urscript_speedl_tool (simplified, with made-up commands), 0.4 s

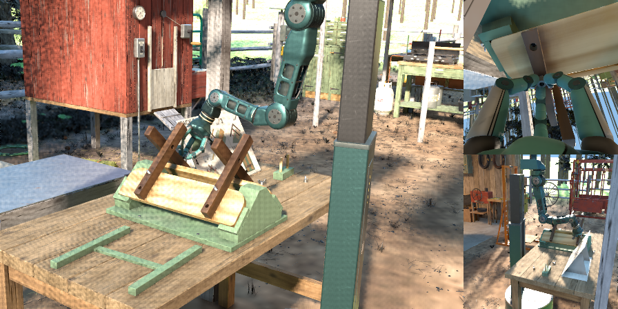R -151 490 1910, -40 69 -60, 33 -50 -80, 11, tips 0 -12 151, 13 7 151, -13 8 151. Base. Camera 641, 1 25 97, 100 -4 0

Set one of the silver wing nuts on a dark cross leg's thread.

speedl(in_tool([-0.001, -0.002, 0.007, 0.00, 0.00, 0.00]), a=5)
rq_move(255)
set_thumb([0.000, 0.000, 0.000])
set_index([0.000, 0.000, 0.000])
set_middle([0.000, 0.002, 0.000])
set_base([0.000, 0.000, 0.000])
